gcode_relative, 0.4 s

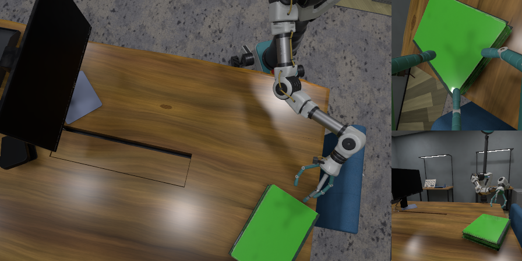R 864 -292 155, 51 -54 -67, -46 49 -74, 88, tips 0 -47 200, 47 27 199, -44 25 200. Base. Camera 796 -767 1418, -24 6 -97, 24 97 1

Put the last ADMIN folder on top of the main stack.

G91 G1 X-35.4 Y11.8 Z2.3 A0.0 B0.0 C0.0 S120.6
M100 (thumb) 0.0 -21.4 0.1
M100 (index) 17.2 9.7 0.1
M100 (middle) -17.4 10.9 0.1
